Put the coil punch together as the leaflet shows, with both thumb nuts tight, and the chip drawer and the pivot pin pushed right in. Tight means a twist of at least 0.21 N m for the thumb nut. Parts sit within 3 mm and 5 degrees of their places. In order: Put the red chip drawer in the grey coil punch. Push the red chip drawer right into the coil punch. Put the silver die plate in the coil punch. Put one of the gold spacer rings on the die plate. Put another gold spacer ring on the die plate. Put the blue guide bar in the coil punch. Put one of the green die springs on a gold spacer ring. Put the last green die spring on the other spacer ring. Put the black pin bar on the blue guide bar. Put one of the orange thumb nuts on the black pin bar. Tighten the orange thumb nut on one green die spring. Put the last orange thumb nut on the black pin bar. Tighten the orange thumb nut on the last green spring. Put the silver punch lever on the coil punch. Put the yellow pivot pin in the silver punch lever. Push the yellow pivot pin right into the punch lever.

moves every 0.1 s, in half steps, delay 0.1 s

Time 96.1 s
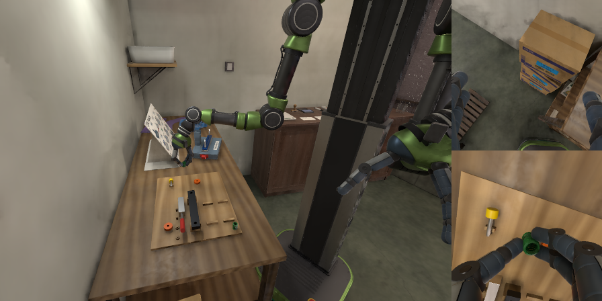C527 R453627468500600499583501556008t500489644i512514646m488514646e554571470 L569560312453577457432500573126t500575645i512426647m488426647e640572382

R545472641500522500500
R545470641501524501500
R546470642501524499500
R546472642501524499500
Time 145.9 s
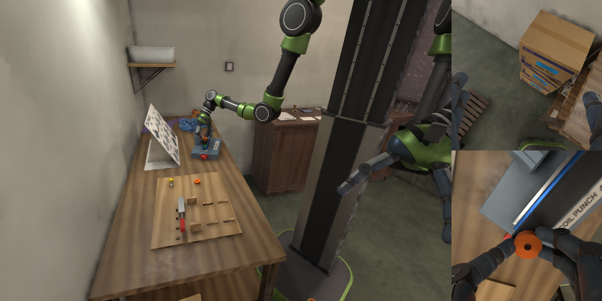C527 R472624529501600501588499548020t500480644i512518646m488517646e553570482 L569560312453577457432500573126t500575645i512426647m488426647e640572381

hold
R501500499500526503500
hold
hold
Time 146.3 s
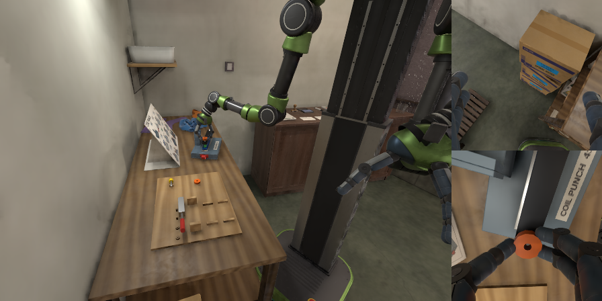C527 R472624529500600501597500525020t500480644i512518646m488517646e556571479 L569560312453577457432500573126t500575645i512426647m488426647e640572381

hold
Rt500521491i500480492m500482493
Rt500507498i500493498m500494498
Rt500499500i500501500m500501500
Rt500498500i500502500m500502500
Rt500497500i500503500m500503500
Rt500496500i500503500m500504500
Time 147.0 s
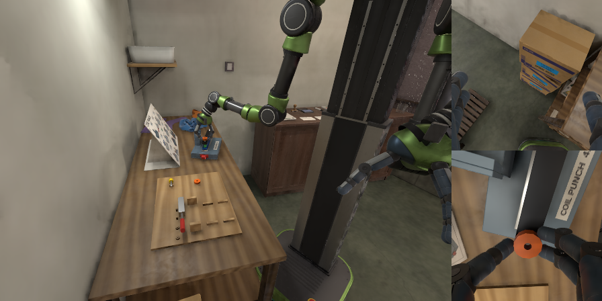C527 R472624529499600501597500524026t500477644i512521646m488520646e556571479 L569560312453577457432500573126t500575645i512426647m488426647e640572381

R503500500t500495500i500505500m500507500
Rt500497501i500505500m500505500
R504498501i500503500
R506494503t500499501
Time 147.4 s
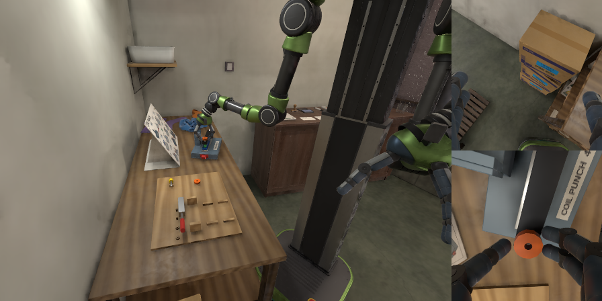C527 R472625529499600501597500524036t500473645i512526646m488526646e556571478 L569560312453577457432500573126t500575645i512426647m488426647e640572381

R510490507499500499500
R515492525
R522494543
R539498546
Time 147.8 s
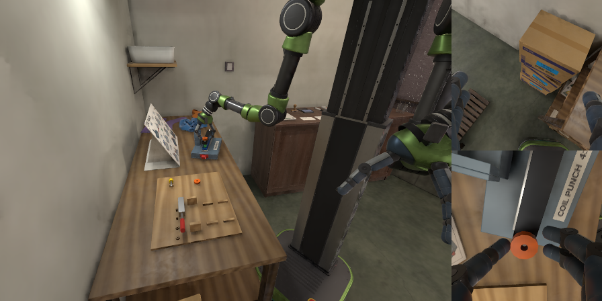C527 R474624532500600500597500524038t500471646i512526646m488526646e556571480 L569560312453577457432500573126t500575645i512426647m488426647e640572381

R556498534
R562498505
R560498475t500505499
R540500447t500506499
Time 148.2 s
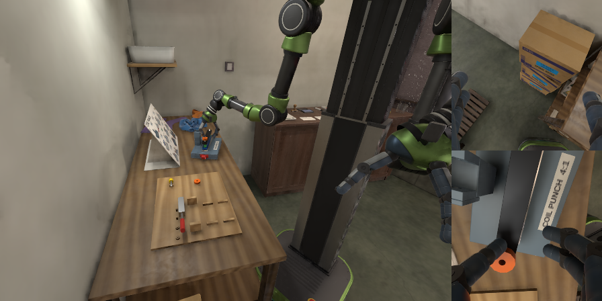C527 R481623537499600501597500523040t500469646i512526646m488526646e559571478 L568560313453577456432500574126t500575645i512426647m488426647e640572382

R516502426t500507499
R480500431
R453502454t500496501
R439502491t500494501
